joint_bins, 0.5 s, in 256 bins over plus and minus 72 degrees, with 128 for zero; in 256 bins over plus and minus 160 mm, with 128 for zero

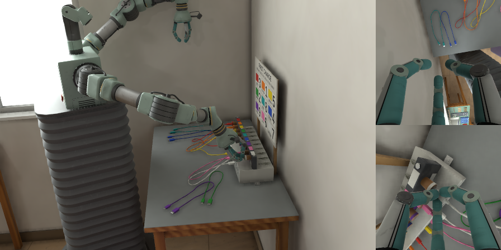R joints 76 60 -102 92 63 -60 -91, 590 -440 112, 51 -17 -84, -79 29 -54, 5, tips 0 -7 142, 11 4 144, -12 4 144. L joints 129 10 -132 43 -84 123 -110, 600 176 528, 0 0 -100, 0 -100 0, 30, tips 0 23 147, 20 -11 147, -20 -11 147. Torso joints 443. Camera -118 -1737 902, 32 86 -39, 93 -37 -7

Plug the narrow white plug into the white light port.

128 127 128 126 129 129 126 0 128 127 129 128 128 128 127 129 129 128 128 128 127 128 128 127 55 128 128 128 128 128 128 128 128 128 128
